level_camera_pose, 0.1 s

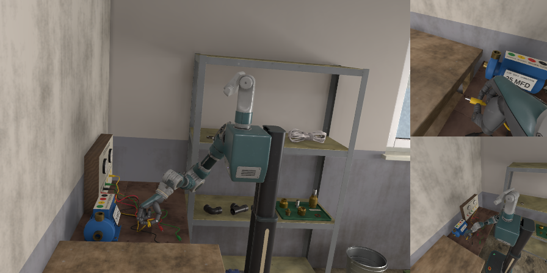R -175 750 1376, 11 88 -45, -99 3 -17, 1, tips 18 34 106, 19 56 107, 7 45 63, -10 42 56, -22 41 51. Base. Camera 851, 2 24 97, 100 -8 0
R456688594511588455401503483001t500500500i500500500m500500500r500500500l500500500 B500500500

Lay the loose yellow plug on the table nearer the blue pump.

R447695591503588453400503499000t501510495i502491495m500500501l501499501
